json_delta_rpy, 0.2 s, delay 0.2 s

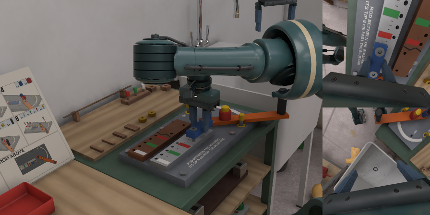R 481 2 264, 0 0 -100, 0 100 0, 110. L 256 358 50, 1 -1 -100, 79 61 0, 30. Base. Camera -681 700 581, 88 -21 -42, -26 -97 -5

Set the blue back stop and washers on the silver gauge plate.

{"left": {"position": {"x": -0.2, "y": 0.0, "z": -6.8}, "grip": 0.01}}
